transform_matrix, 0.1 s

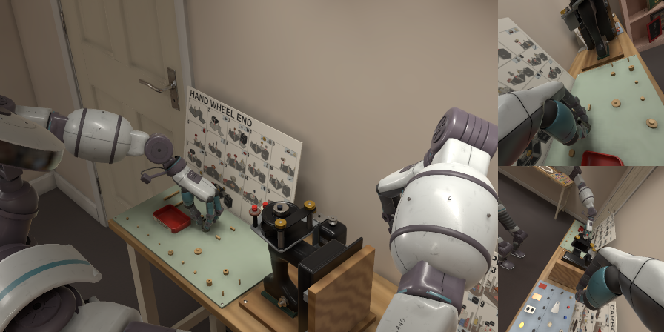R 675 -411 1179, -2 -16 -99, 11 98 -17, 0, tips 21 49 153, 25 66 155, 9 55 85. L 708 278 802, 2 -5 -100, -50 86 -6, 4, tips 21 -45 153, 35 -71 155, 8 -68 154. Base. Camera -111 -908 1948, 53 63 -56, 75 -67 -4
right matrix: -0.993 0.113 -0.022 0.675 0.115 0.980 -0.165 -0.411 0.003 -0.166 -0.986 1.179; gripper: 0.000; thumb: 0.021 0.049 0.153; index: 0.025 0.066 0.155; middle: 0.009 0.055 0.085
left matrix: -0.866 -0.500 0.023 0.708 -0.500 0.864 -0.051 0.278 0.006 -0.055 -0.998 0.802; gripper: 0.004; thumb: 0.021 -0.045 0.153; index: 0.035 -0.071 0.155; middle: 0.008 -0.068 0.154
base: 0.000 0.000 0.000

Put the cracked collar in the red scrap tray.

right thumb: 0.021 0.051 0.152; index: 0.026 0.063 0.154; middle: 0.009 0.054 0.086
left matrix: -0.866 -0.500 0.023 0.708 -0.500 0.864 -0.051 0.279 0.006 -0.055 -0.998 0.816; gripper: 0.000; thumb: 0.022 -0.056 0.150; index: 0.033 -0.064 0.153; middle: 0.009 -0.065 0.153
